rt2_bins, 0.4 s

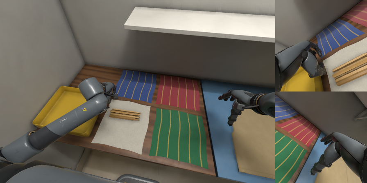R 462 -294 187, 0 0 -100, 100 -1 0, 96, tips 17 -13 122, 29 106 123, 6 107 125, -18 107 121. L 494 236 84, 0 -2 -100, -100 -9 0, 10, tips 17 -28 107, 26 -65 109, 6 -43 74, -13 -40 66. Base. Head 11 50. Camera 125 15 628, 62 13 -77, 20 -98 0

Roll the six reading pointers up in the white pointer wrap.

0 128 128 128 128 128 128 0 128 128 128 128 128 128 128 128 128 128 128 128 151 128 127 128 128 128 229 128 128 128 128 128 128 128 128 128 128 128 128 106 128 128 128 128
